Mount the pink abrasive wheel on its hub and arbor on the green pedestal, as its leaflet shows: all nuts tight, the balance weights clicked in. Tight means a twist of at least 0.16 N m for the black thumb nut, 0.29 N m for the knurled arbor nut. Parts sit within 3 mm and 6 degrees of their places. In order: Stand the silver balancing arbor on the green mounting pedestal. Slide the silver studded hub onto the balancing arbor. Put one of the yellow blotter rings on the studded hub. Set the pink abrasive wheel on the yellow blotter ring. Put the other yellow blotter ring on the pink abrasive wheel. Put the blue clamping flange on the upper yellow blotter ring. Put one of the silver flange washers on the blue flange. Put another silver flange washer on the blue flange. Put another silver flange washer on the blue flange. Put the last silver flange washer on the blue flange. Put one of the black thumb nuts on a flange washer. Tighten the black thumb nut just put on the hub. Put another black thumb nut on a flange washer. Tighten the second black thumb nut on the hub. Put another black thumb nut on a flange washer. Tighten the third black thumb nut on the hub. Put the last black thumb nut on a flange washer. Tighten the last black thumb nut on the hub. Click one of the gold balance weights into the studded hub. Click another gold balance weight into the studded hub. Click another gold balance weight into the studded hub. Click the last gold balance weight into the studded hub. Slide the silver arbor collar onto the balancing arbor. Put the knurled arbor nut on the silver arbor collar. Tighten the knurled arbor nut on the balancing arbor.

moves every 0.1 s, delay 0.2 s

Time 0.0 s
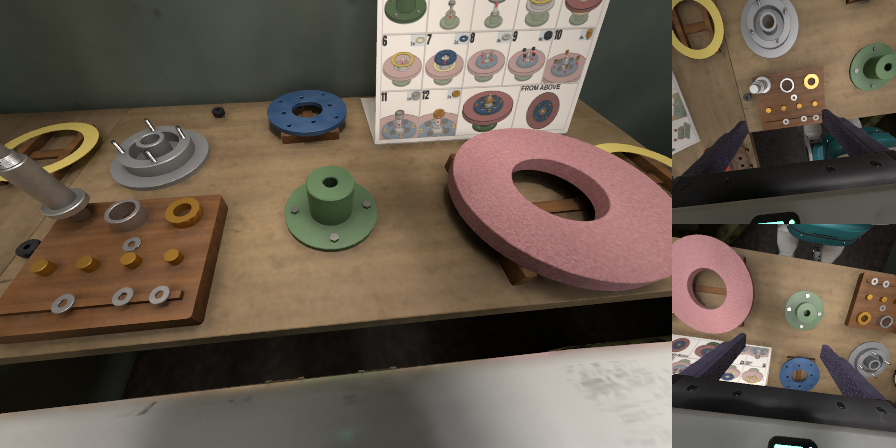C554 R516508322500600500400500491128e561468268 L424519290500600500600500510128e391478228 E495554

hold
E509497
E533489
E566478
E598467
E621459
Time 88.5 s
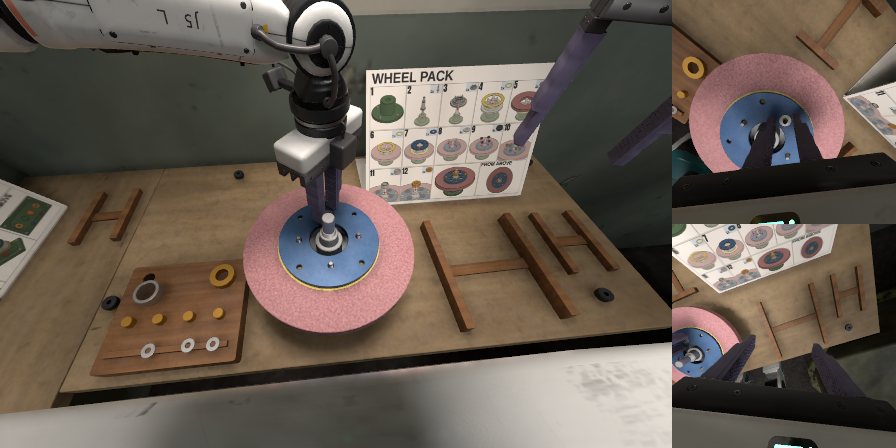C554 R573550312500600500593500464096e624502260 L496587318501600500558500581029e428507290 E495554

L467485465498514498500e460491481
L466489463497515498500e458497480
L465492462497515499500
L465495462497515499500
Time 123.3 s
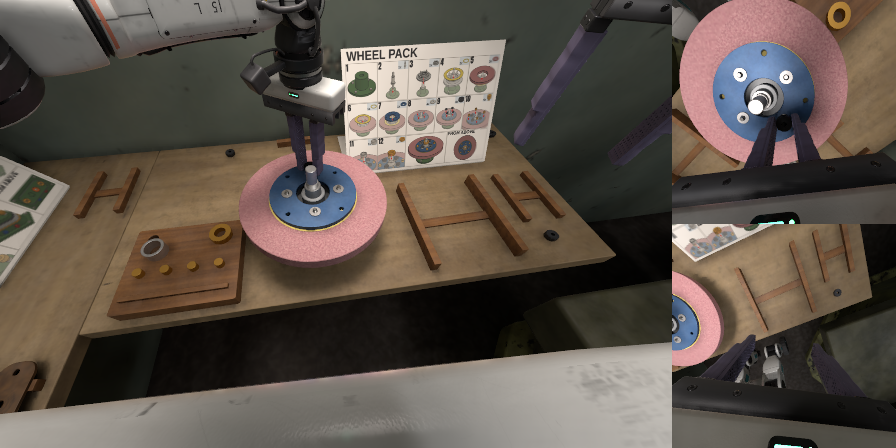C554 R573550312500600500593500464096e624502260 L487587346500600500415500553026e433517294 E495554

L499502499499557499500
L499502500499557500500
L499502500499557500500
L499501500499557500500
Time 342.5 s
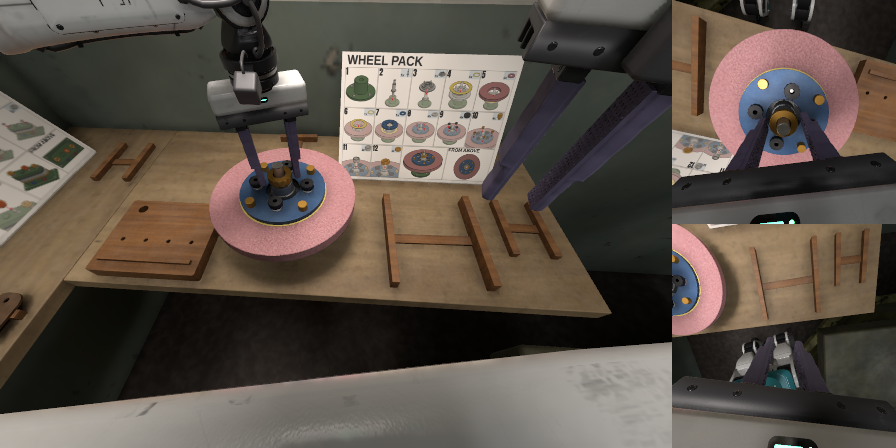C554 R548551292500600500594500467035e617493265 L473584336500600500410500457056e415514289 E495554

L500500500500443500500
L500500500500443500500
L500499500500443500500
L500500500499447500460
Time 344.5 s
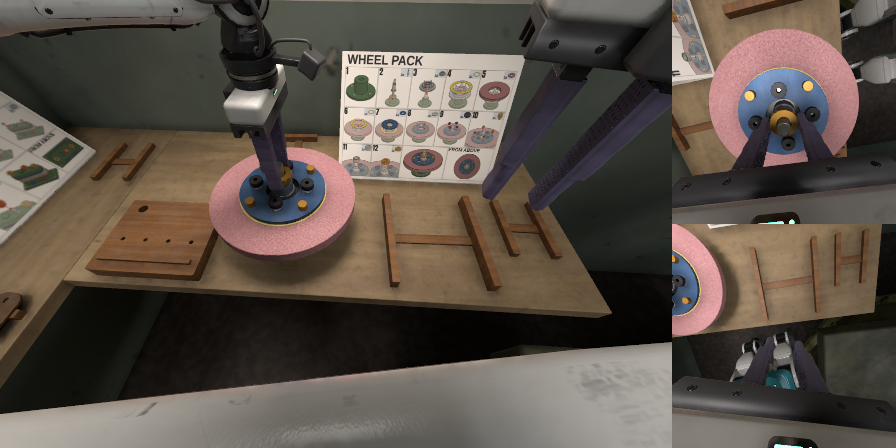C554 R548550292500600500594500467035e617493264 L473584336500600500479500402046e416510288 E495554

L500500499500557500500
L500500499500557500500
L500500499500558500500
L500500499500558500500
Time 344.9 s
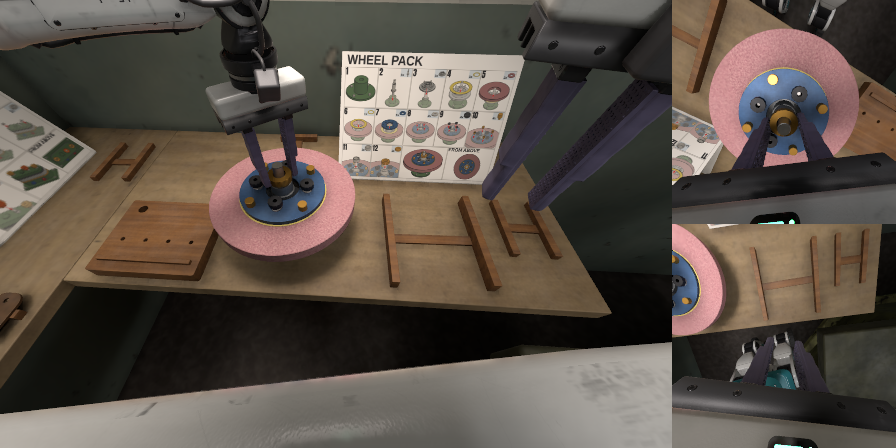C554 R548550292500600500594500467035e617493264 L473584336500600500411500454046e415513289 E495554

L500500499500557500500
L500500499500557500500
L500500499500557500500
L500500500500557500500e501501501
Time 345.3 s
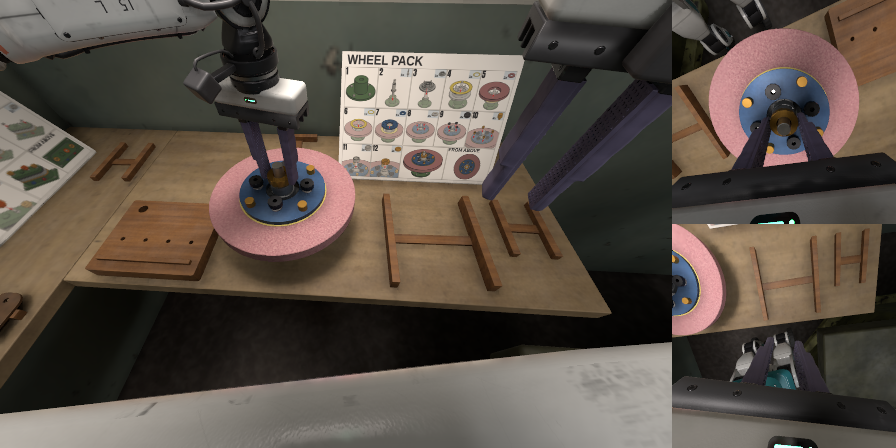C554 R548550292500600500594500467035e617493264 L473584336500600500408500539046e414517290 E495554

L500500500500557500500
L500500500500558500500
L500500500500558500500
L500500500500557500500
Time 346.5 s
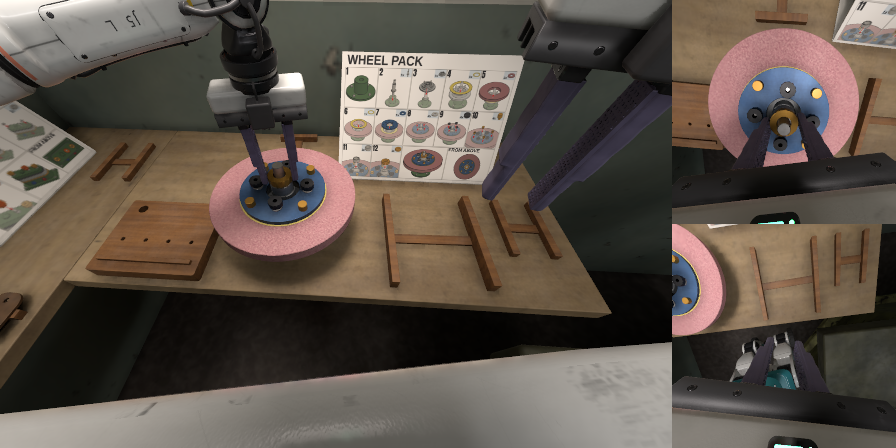C554 R548550292500600500594500467035e617493265 L473585336500600500600500508046e414524291 E495554

L500500500500532500500
L500500500500511500500
hold
hold
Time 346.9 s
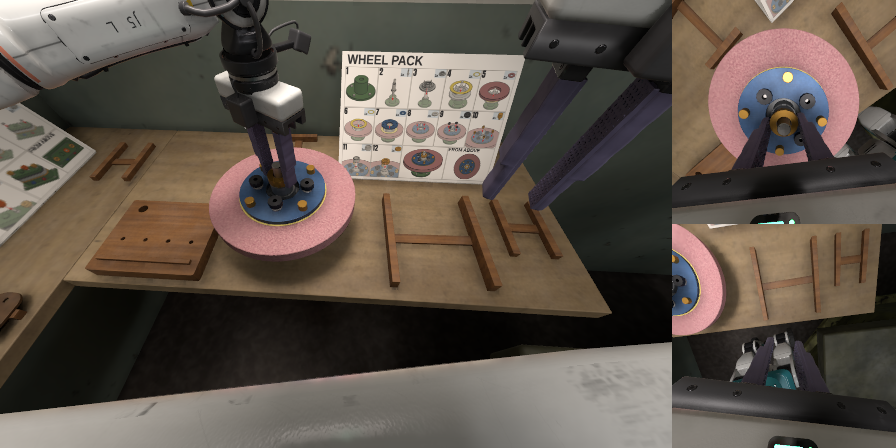C554 R548550292500600500594500467035e617493264 L473584336500600500580500440046e414524291 E495554

hold
L500500500500496500500
L500500500500475500500
L500499500500453500500
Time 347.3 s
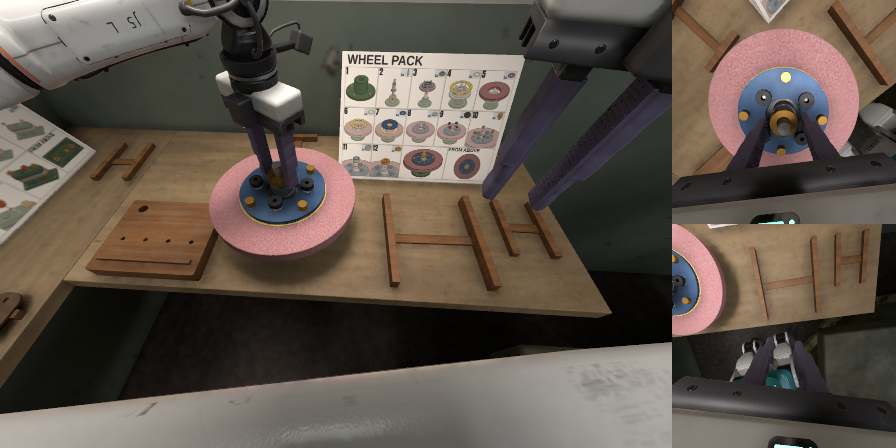C554 R548550292500600500594500467035e617493265 L473584336500600500579500439056e414524291 E495554

L500499500500445500500
L500500500500443500500
L500501500500443500500e500493499
L500501500500443500500
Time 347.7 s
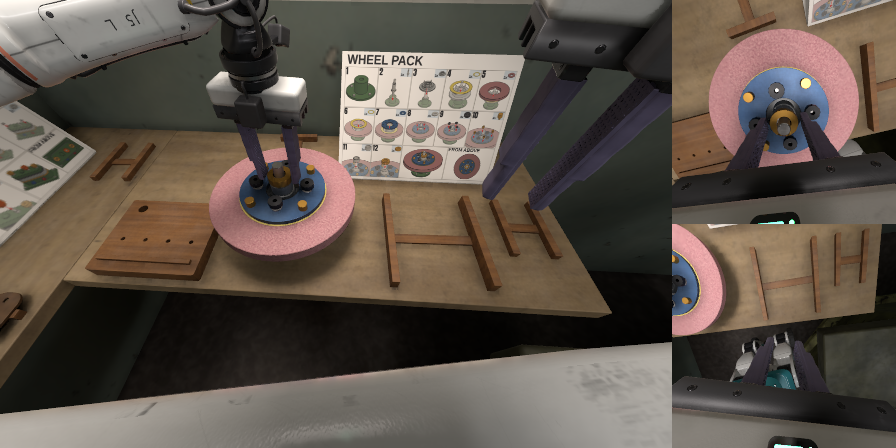C554 R548550292500600500594500467035e617493265 L473584336500600500600500494056e414524291 E495554

L500499500500443500500
L500500500500443500500
L500500500500442500500
L500500500500442500500
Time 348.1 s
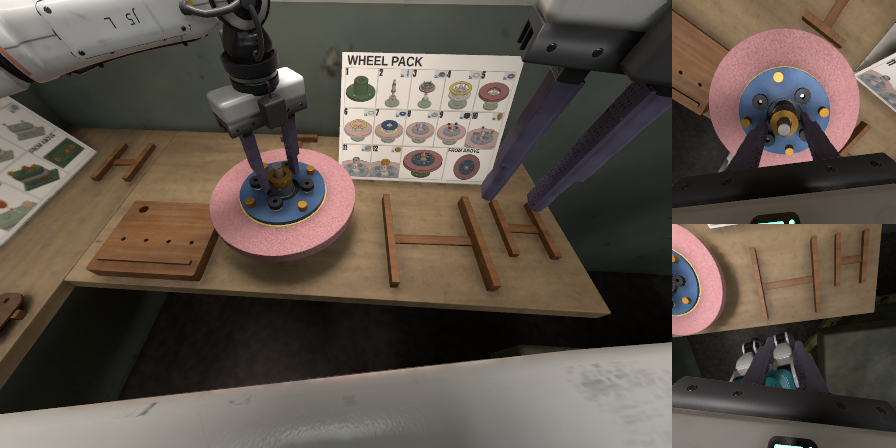C554 R548551292500600500594500467035e617494265 L473585336500600500568500573056e414522291 E495554

L500500500501443500500
L500500500501443500500e500492498
L500500500500443500500
L500500500500443500500
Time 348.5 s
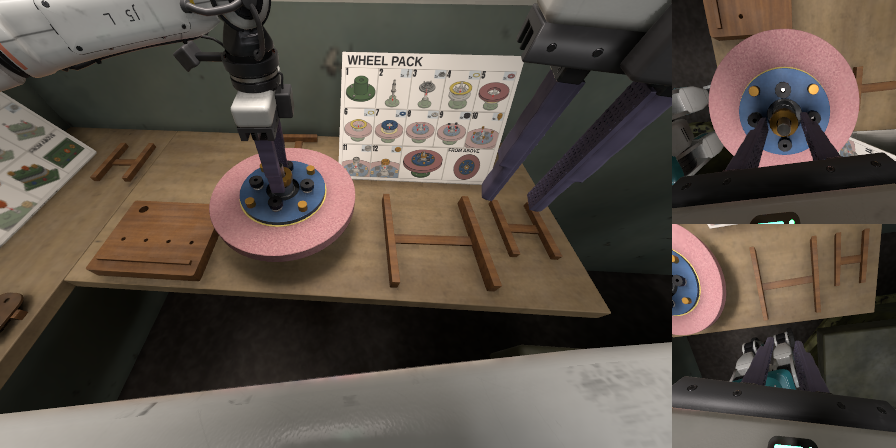C554 R548551292500600500594500467035e617494265 L473585336499600500486500599056e414520291 E495554

L500500500500443500500
L500500500500443500500
L500500500500443500500
L500500500501443500500e500491497
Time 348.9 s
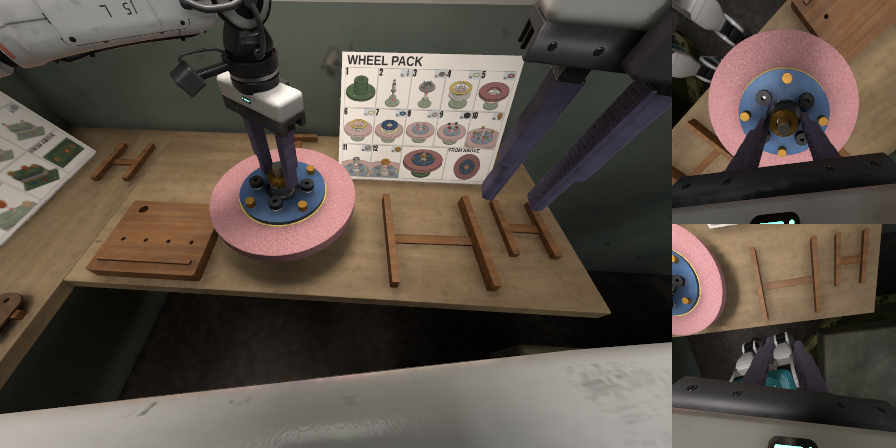C554 R548551292500600500594500467035e617494265 L473585336499600500414500552056e415517290 E495554

L500500500501443500500
L500500499500443500500
L500500500500443500500
L500500500500443500500
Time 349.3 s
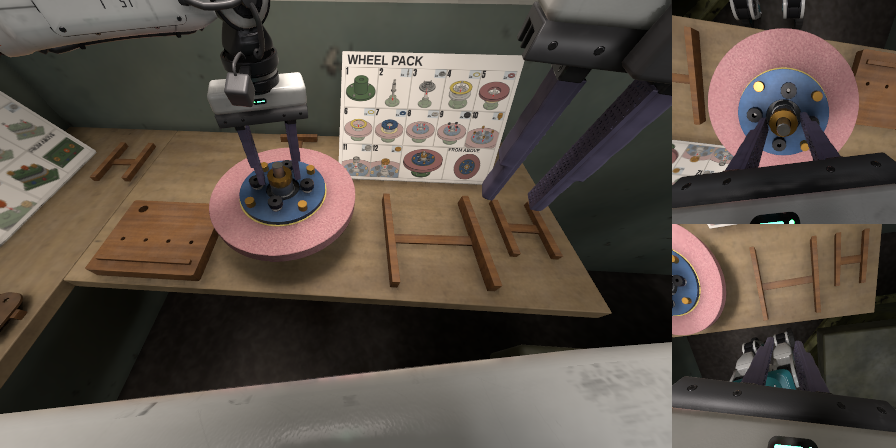C554 R548550292500600500594500467035e617493265 L473585336500600500406500467056e415514289 E495554

L500499500500443500500
L500500500500443500500e503489497
L500500500500442500500
L500500500500446500460
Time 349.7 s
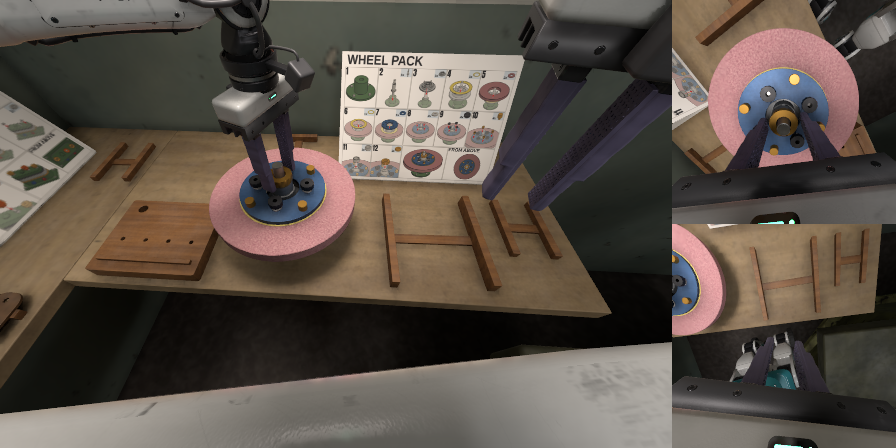C554 R548550292500600500594500467035e617493265 L473584336500600500466500406056e416511289 E495554

L500500500500468500460
L500500500500490500460
hold
L500500500500500500460
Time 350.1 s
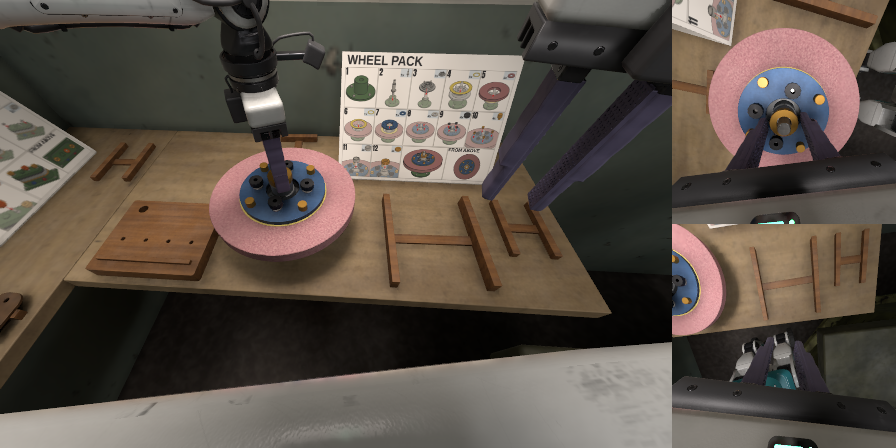C554 R548550292500600500594500467035e617493265 L473585336500600500537500407056e417507288 E495554

L500500500499500500490
L500500500499500500490
L500500500500500500490
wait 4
L500500500500525500500
L500500500500549500500
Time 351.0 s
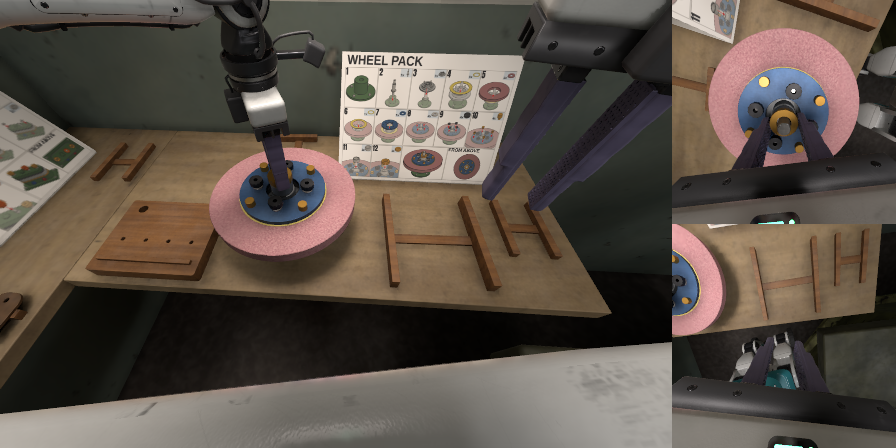C554 R548550292500600500594500467035e617493265 L473585336500600500538500408046e417507288 E495554

L500500500500556500500
L500500499499557500500
L500500499499557500500
L500500499499557500500
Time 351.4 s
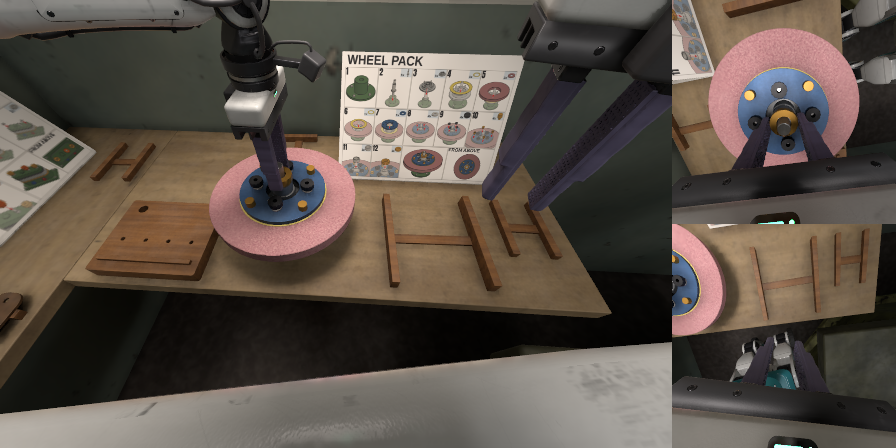C554 R548550292500600500594500467035e617493264 L473585336500600500480500402046e416510288 E495554

L500500499500558500500
L500500499500558500500e499504501
L500500499499557500500
L500500499500557500500
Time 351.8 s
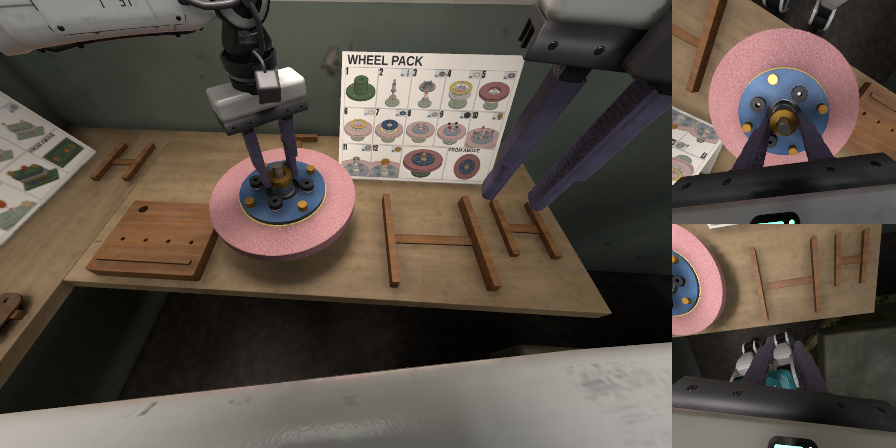C554 R548550292500600500594500467035e617493264 L473585336500600500411500453046e415514289 E495554

L500500499500557500500
L500500499500557500500
L500500499500558500500
L499500499500558500500
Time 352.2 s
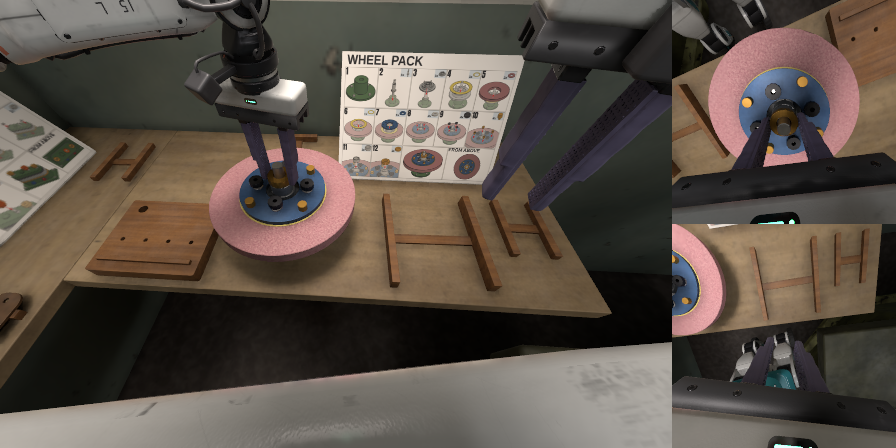C554 R548550292500600500594500467035e617493264 L473585336500600500408500539046e414517290 E495554

L499500499500557500500
L499500500500557500500e499502500
L499500500500557500500
L499500500500557500500
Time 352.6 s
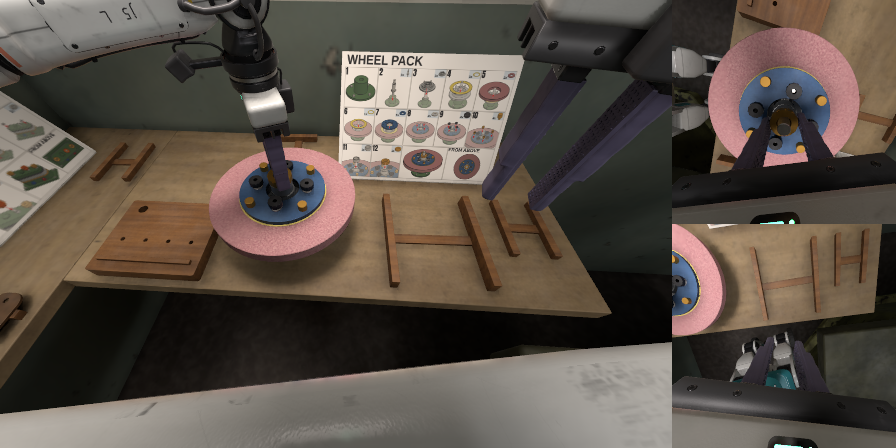C554 R548550292500600500594500467035e617493264 L473585336500600500472500596046e414520290 E495554

L499500500500557500500
L500500500500557500500
L500500500500557500500
L500500500500557500500
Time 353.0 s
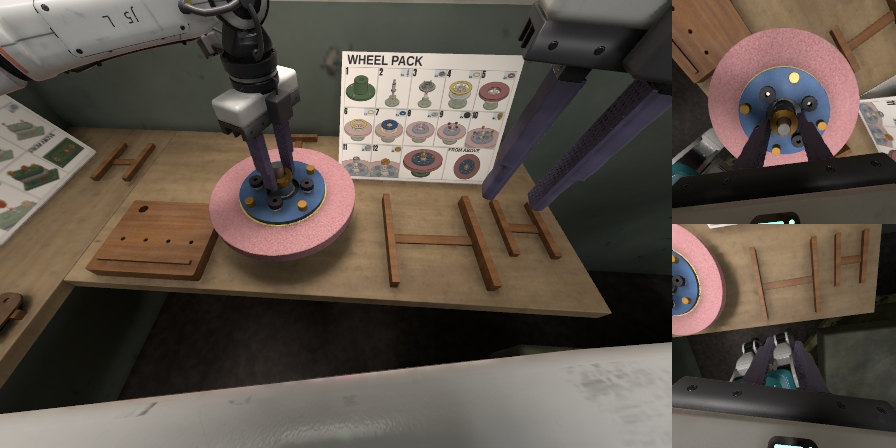C554 R548550292500600500594500467035e617493265 L473585336500600500557500582046e414522291 E495554

L500500500500558500500
L500500500500558500500e500500500
L500500500500557500500
L500500500500553500510
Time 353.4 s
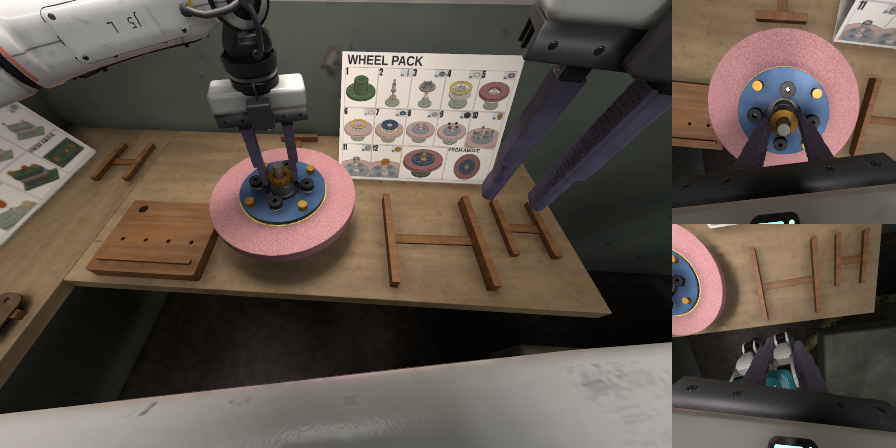C554 R548550292500600500594500467035e617493265 L473585336500600500600500508046e414524291 E495554

L500500500500533500500
L500500500500511500500
hold
hold
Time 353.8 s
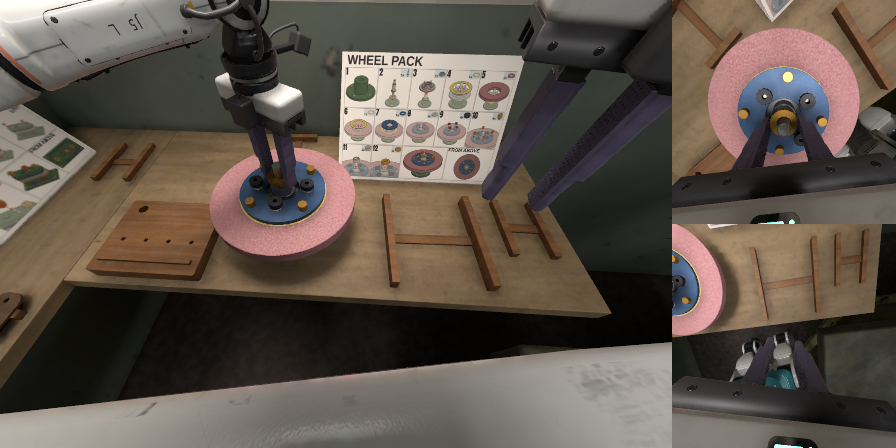C554 R548551292500600500594500467035e617493265 L473585336500600500580500440046e414525291 E495554

hold
L500500500500496500500
L500500500500475500500
L500500500500454500500
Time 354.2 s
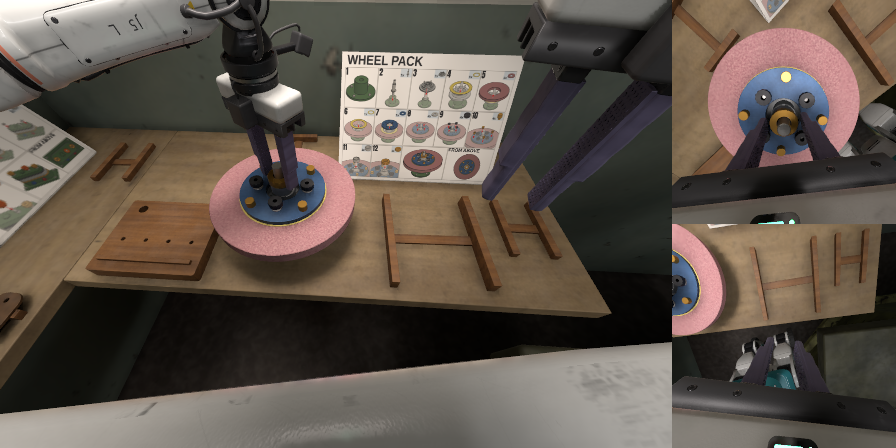C554 R548551292500600500594500467035e617493265 L473585336500600500579500439056e414525291 E495554

L500500500500445500500
L500500500500443500500
L500500500500442500500
L500500500500443500500e501492499
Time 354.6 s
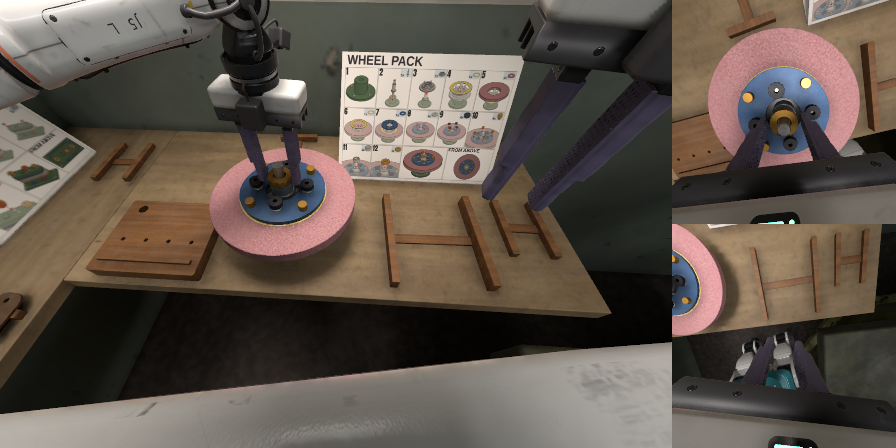C554 R548551292500600500594500467035e617494265 L473585336500600500600500494056e414524291 E495554

L500500500500443500500
L500499500501443500500
L500500500500443500500
L500500500500443500500
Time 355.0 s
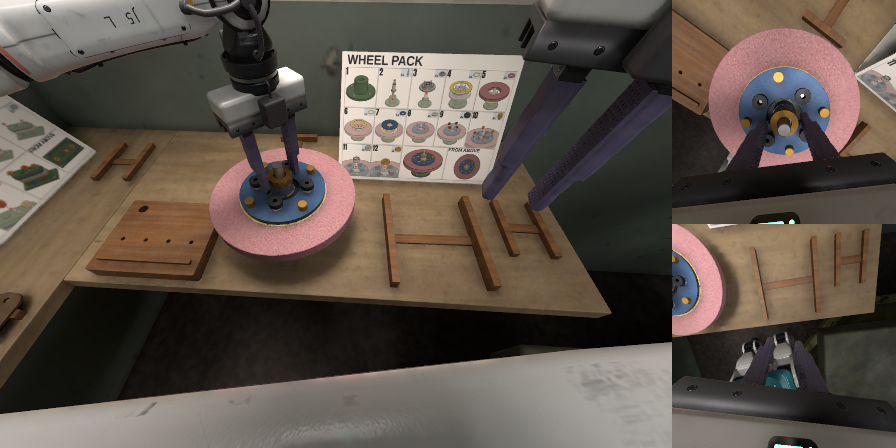C554 R548550292500600500594500467035e617493265 L473585336500600500568500574056e414521291 E495554

L500500500500443500500
L500500500500442500500
L500500500501442500500
L500500500501443500500
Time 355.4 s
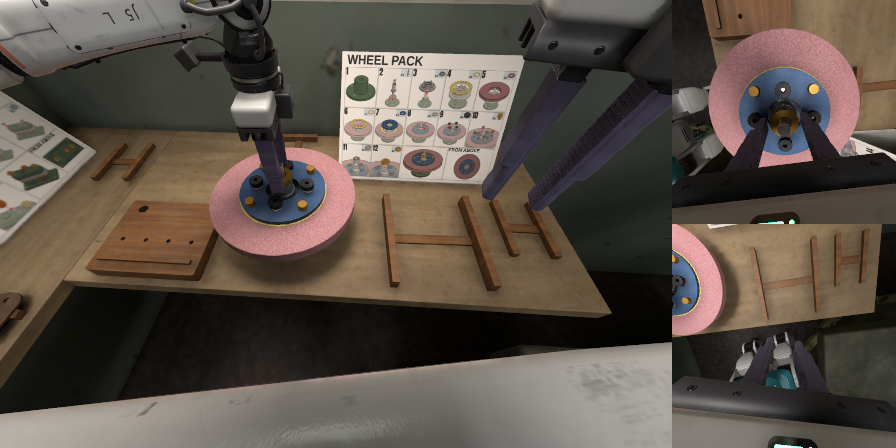C554 R548550292500600500594500467035e617493265 L473585336500600500486500599056e414520291 E495554

L500500500500443500500e501492498
L500500500500443500500
L500500500500443500500
L500500500500443500500
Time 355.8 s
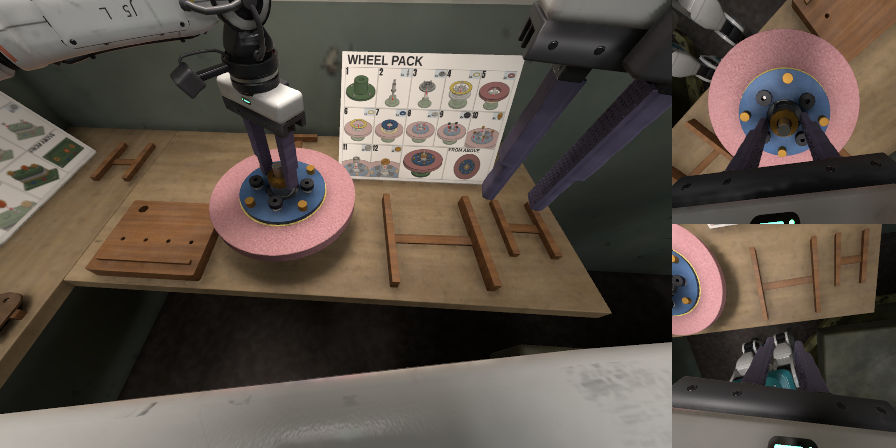C554 R548550292500600500594500467035e617493265 L473585336499600500414500551056e415517290 E495554

L500500500500443500500
L500500500500443500500
L500500500500443500500e502490498
L500500500500443500500
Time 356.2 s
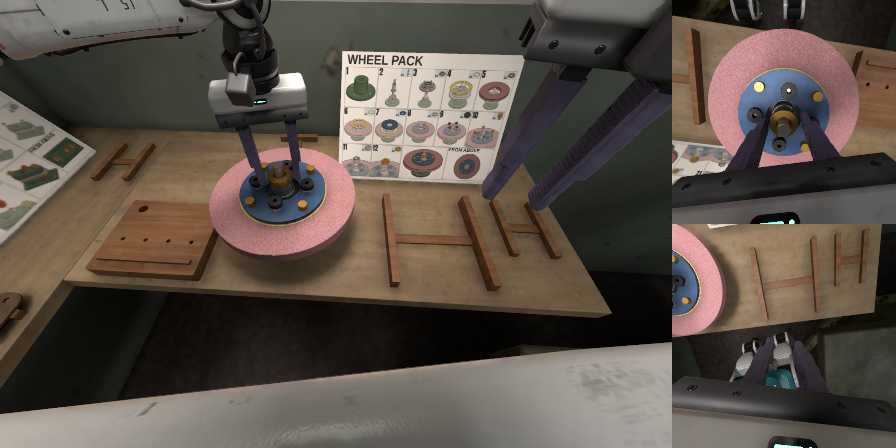C554 R548550292500600500594500467035e617493265 L473585336500600499406500466056e415515290 E495554

L500500500500443500500
L500500500500443500500
L500500500500443501500
L500499499500447501460
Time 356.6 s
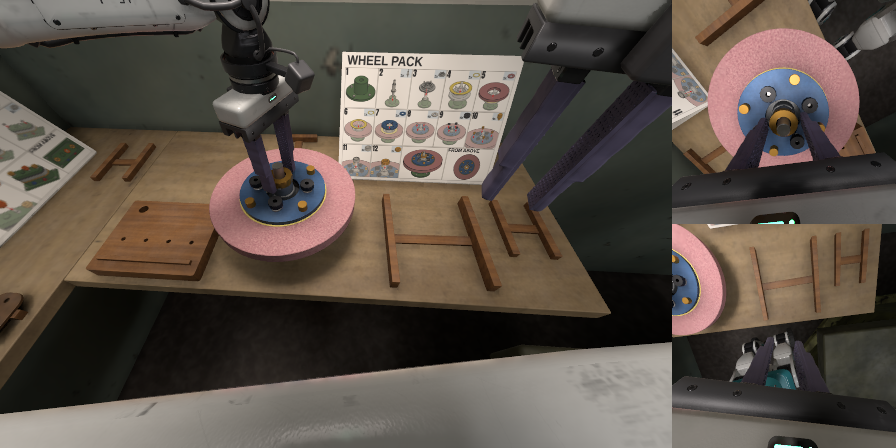C554 R548551292500600500594500467035e617494265 L473585336501600499466500406056e416511289 E495554

L500500500500467500460
L500500500500489500460
L500500500
L500500500500500500460
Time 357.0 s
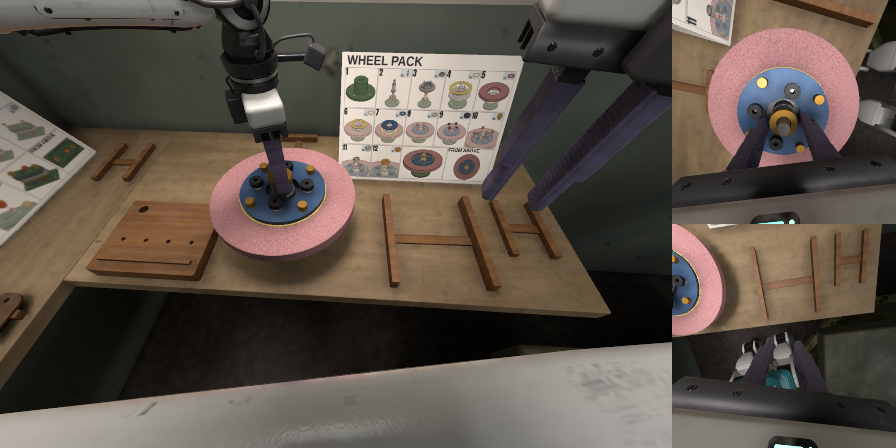C554 R548551292500600500594500467035e617494265 L473585336500600500537500407056e417508288 E495554

L500500500500500500490
L500500500500500500490
L500500500500500500490
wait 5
R493506509497504503495 L500500500500525500500
R484512518494508506500 L500500500500549500500
R477518527491512508500 L500500500500557500500
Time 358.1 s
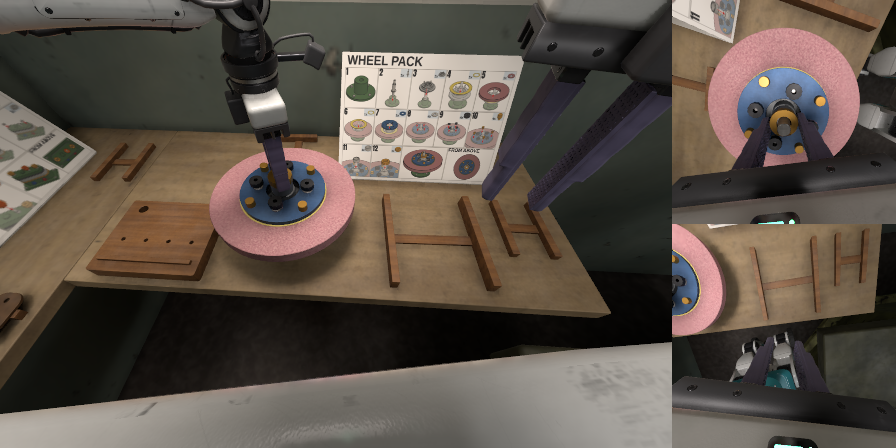C554 R548551292500600500594500467035e617494265 L473585336500600500539500408046e417508288 E495554

R472522532490515510500 L500500499500558500500
R469524535490516511500e485509525 L500500499499557500500
R468523535490517511500e484511525 L500500499499557500500e499505501
R468522536490517512500e484515526 L500500499499557500500
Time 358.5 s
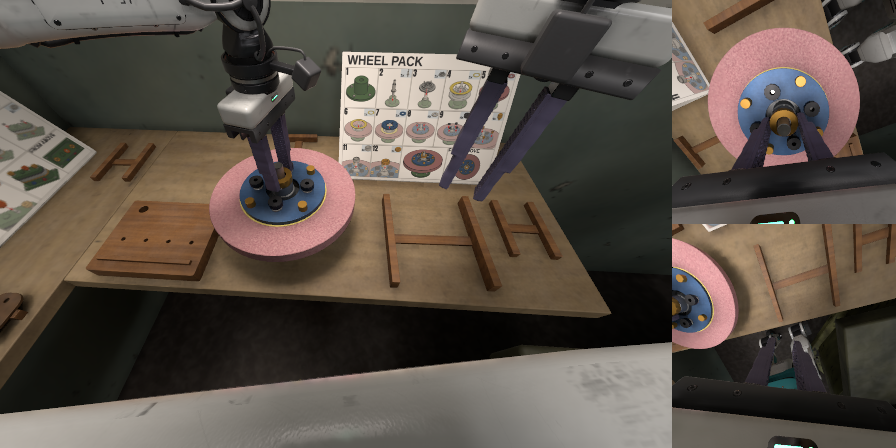C554 R538558303487598488587505451030e612496274 L473585336500600500459500409046e415512289 E495554

R468523537490517512500 L500500499499557500500
R469523537490517512500 L500500499500558500500
R469522537490517512500 L500500499500558500500
R469522537490516511500 L500500499500557500500
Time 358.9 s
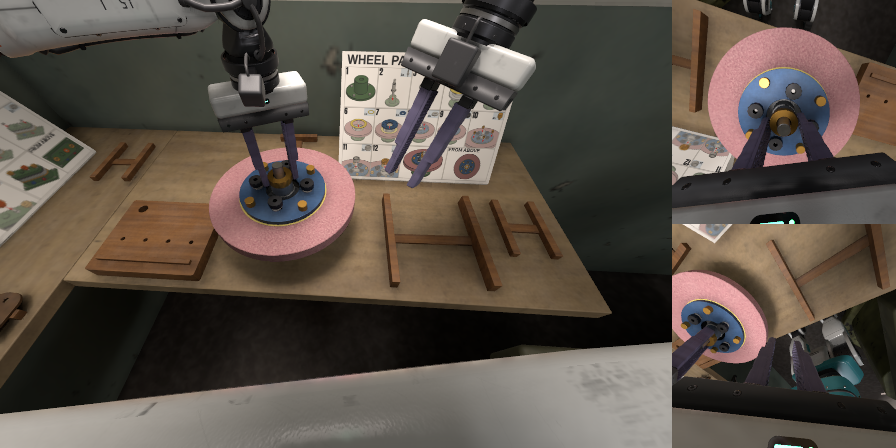C554 R524568319467592477570508429030e604502286 L473585336500600500404500473046e415515289 E495554

R469522536490516511500 L500500499500557500500
R471522534491515511500 L500500499500557500500
R475523531492514510500 L500500499500557500500
R482522523494511507500 L499500499500557500500e500502501
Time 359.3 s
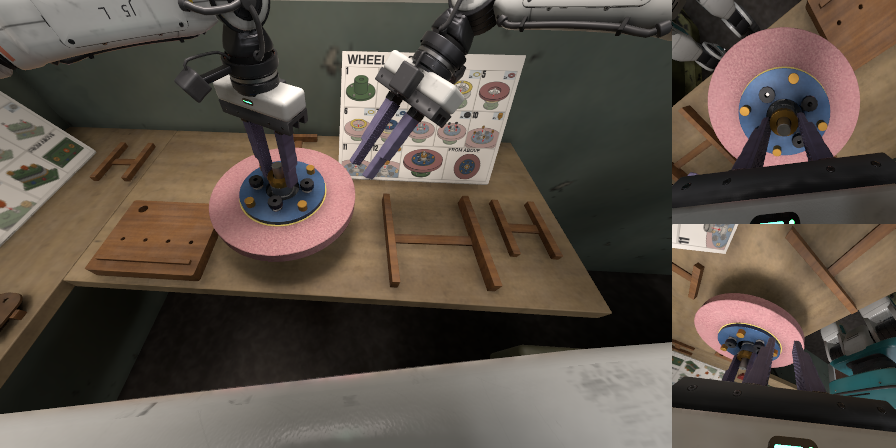C554 R511579336447580473550504413030e595514297 L473585336500600500419500558046e414518290 E495554

R488518514497507504500 L499500500500558500500
R493510506499503502500 L499500500500558500500
R498503502500501501500 L499500500500557500500
L500500500500557500500
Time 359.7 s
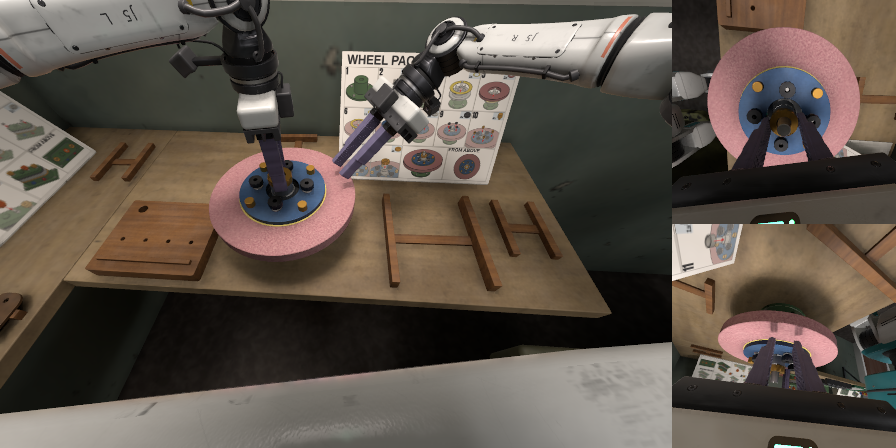C554 R502588346435571475535500406030e589525303 L473585336500600500494500600046e414520290 E495554

L500500500500557500500
L500500500500557500500
L500500500500557500500
L500500500500557500500e500501500
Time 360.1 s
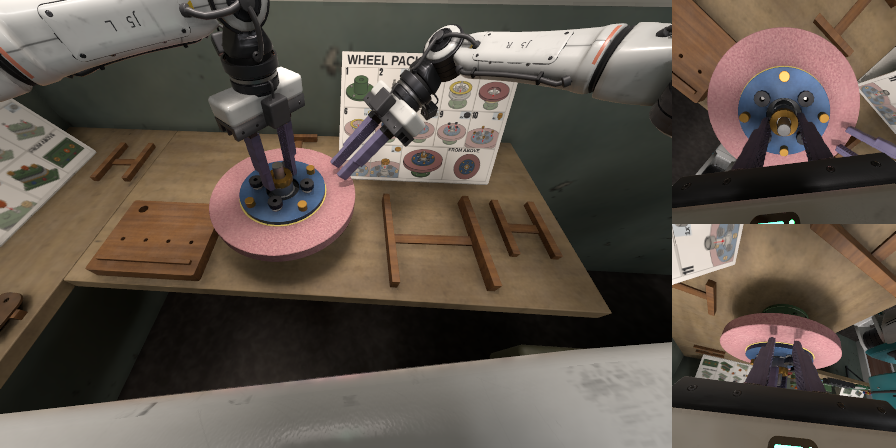C554 R502589347434571475535500406030e589526303 L473585336500600500573500568046e413523291 E495554

L500500500500558500500
L500500500500558500500
L500499500500553500510
L500499500500532500500
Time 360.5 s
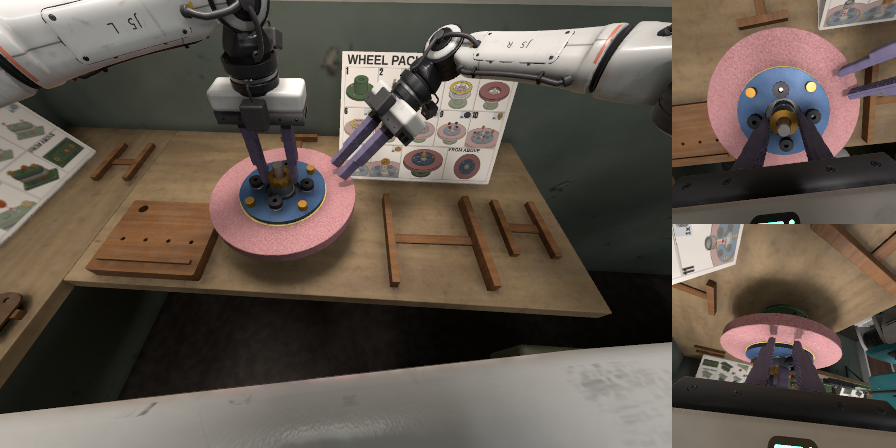C554 R502589347434571476534500406030e589525303 L473585336500600500599500486046e414524291 E495554

L500499500500511500500
hold
L500500500500496500500
L500501500500477500500
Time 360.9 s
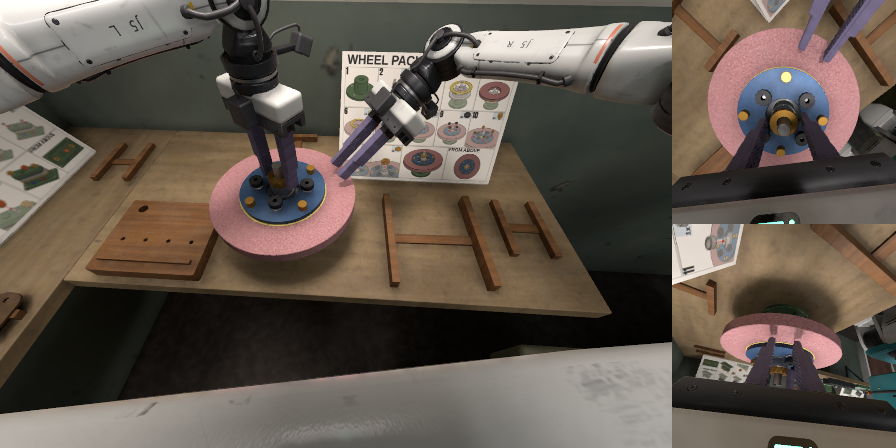C554 R502589347434571476534500406030e589525303 L473585336500600500579500439056e414525291 E495554

L500501500500457500500
L500500500500449500500
L500499500500448500500e500494499
L500500500500447500500
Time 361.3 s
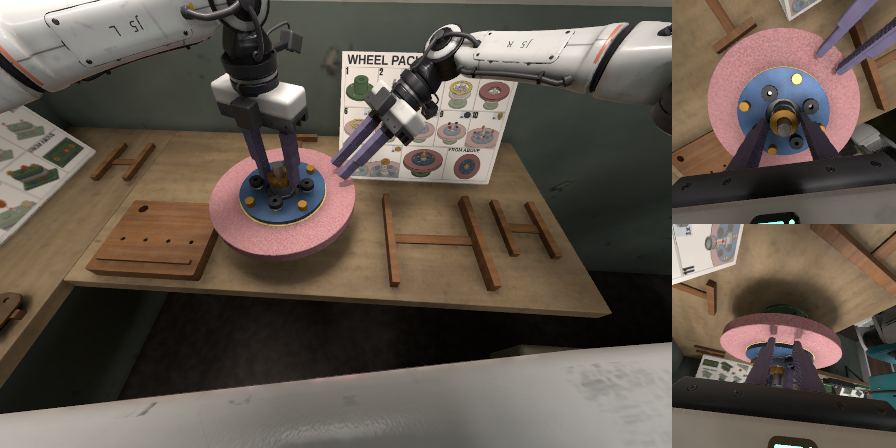C554 R502589347434571476534500406030e589525303 L473585336500600500595500470056e414525291 E495554

L500500500500447500500
L500500500500448500500
L500500500500448500500
L500500500500447500500
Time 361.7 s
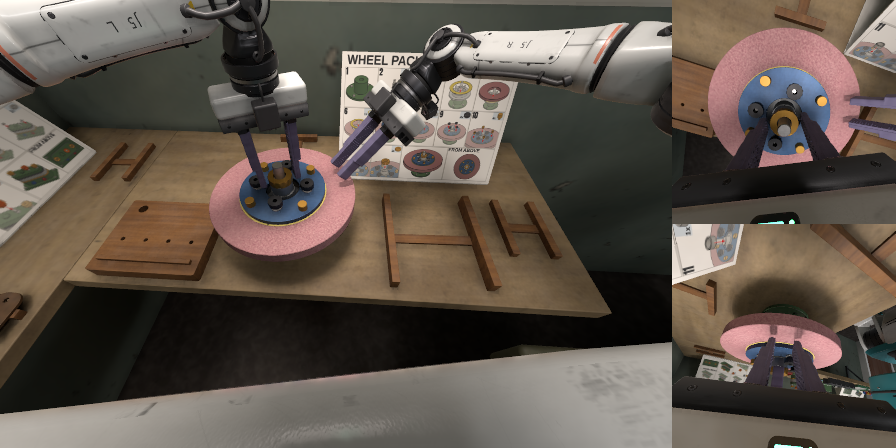C554 R502589347434571476535500406030e589525303 L473585336500600500587500549056e414523291 E495554

L500500500501447500500e500494499
L500500500501448500500
L500500500500448500500
L500500500500447499500
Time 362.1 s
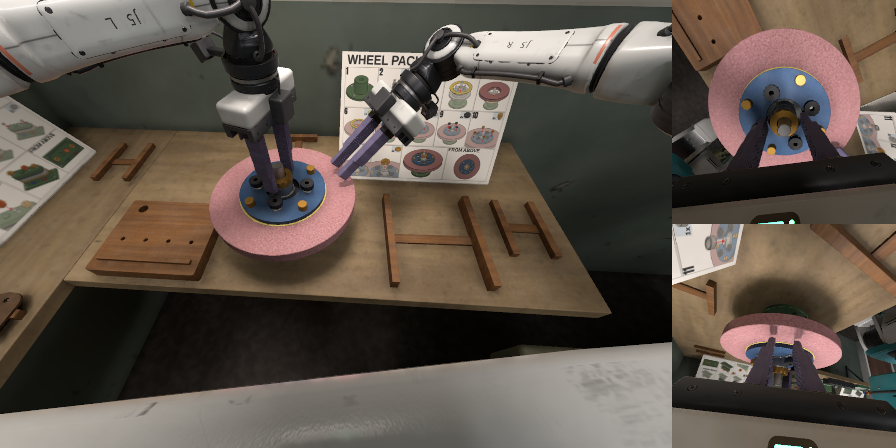C554 R502589347434571476535500406030e589526303 L473585336500600500525500597056e414521291 E495554

L500500500500447500500
L500500500500448500500e502492499
L500500500500448500500
L500500500500447500500
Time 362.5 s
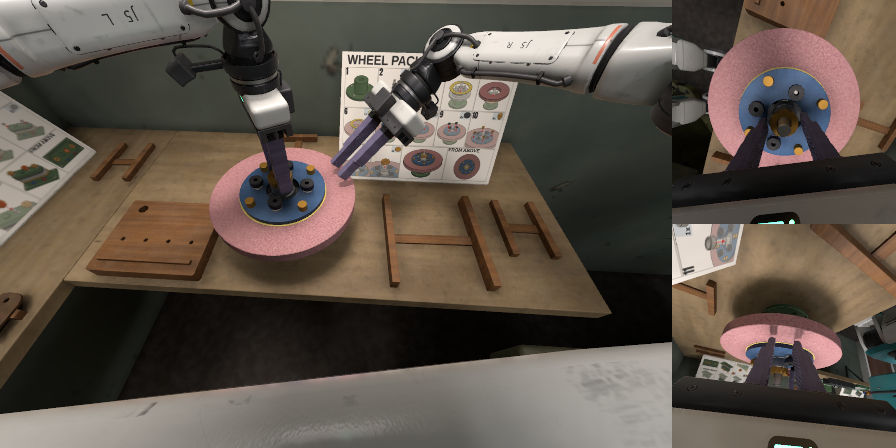C554 R502589347434571476535500406030e589526303 L473585336500600500446500584056e414520291 E495554

L500500500500451500492
L500500500500470500500
L500500500
L500500500500499500492
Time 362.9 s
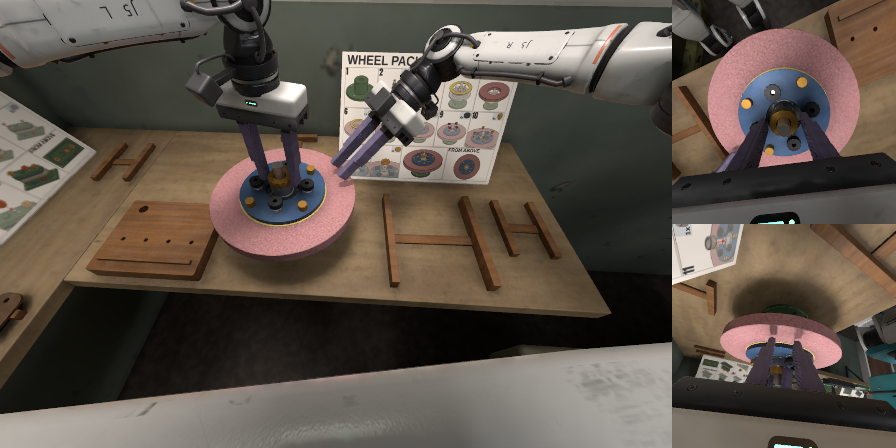C554 R502589347434571476535500406030e589526303 L473585336500600499402500521056e415517290 E495554

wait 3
L500500500500500500492
hold
hold
R500504500 L500500500500523500500
R500508500 L500500500501545500500
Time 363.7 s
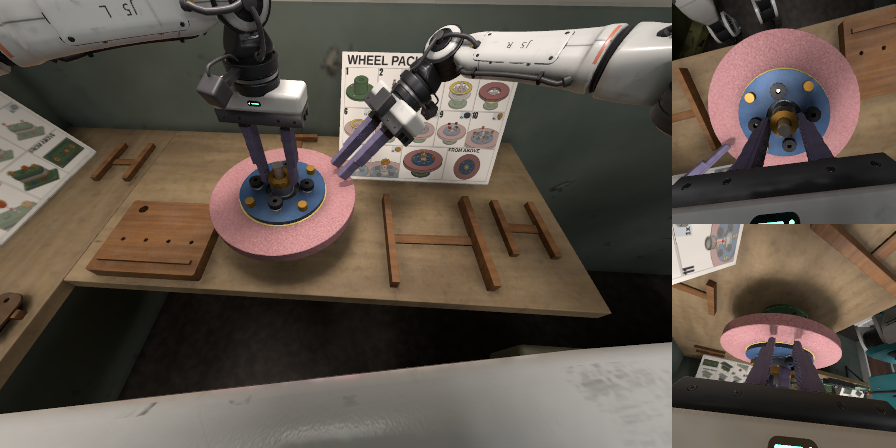C554 R502589347434571476535500406030e589526303 L473585336500600499401500513046e415517290 E495554

R500509500 L500500500501552500500
R500508500 L500500500500552500500
R499505502 L500500500500552500500
R499504503 L500500500500552500500e500500500
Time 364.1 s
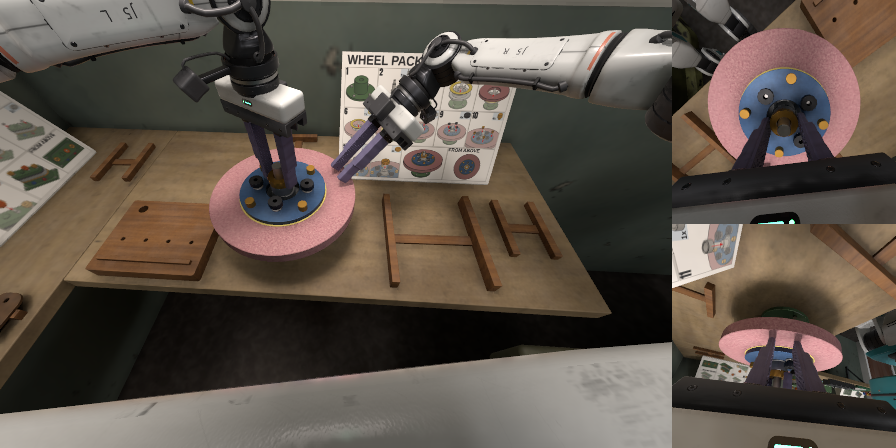C554 R502592347434571475535500406030e589527303 L473585336500600500422500562046e414519290 E495554

R498504504 L500500500500553500500
R498504505 L500500500500553500500
L500500500500552500500
L500500500500550500500
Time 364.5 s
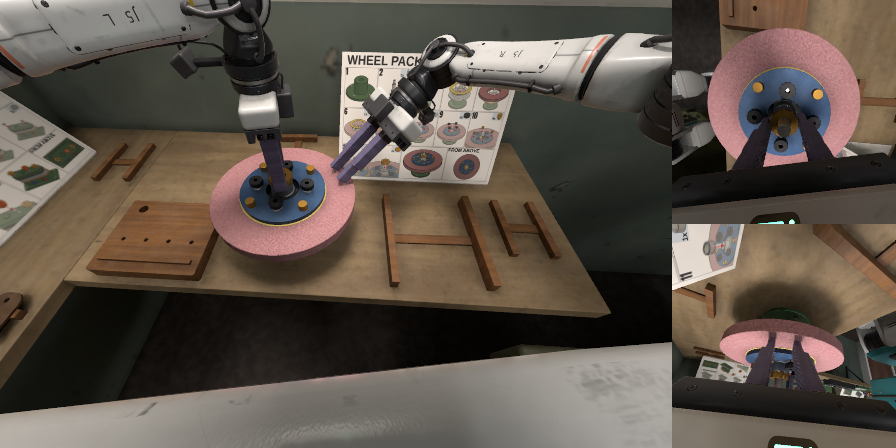C554 R501592348433570475535500406030e587528304 L473586337500600500491500600046e414520291 E495554

L500500500500542500500
L500500500500532500500
L500500500500528500500
L500500500500527500500
